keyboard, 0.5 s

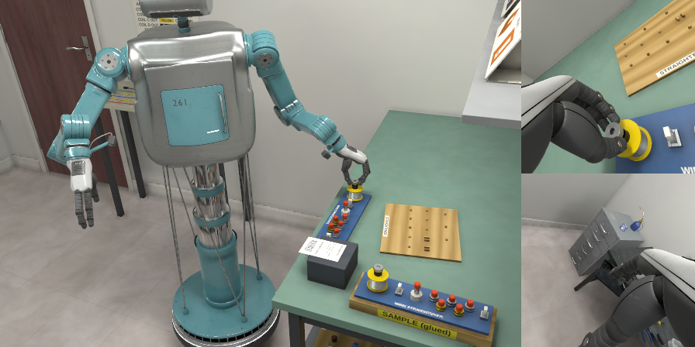R -494 697 1086, 0 100 0, 11 0 -99, 96, tips 15 -12 123, 21 106 124, 4 106 125. L 255 872 1442, 0 100 1, -100 0 -2, 18, tips 16 -30 124, 24 -63 125, 6 -63 125. Base. Camera 1778, -4 49 87, 100 7 0

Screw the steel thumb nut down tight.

L> w1 e50 x16 thumb 0 -3 -1 index 0 2 -1 middle 0 2 -1
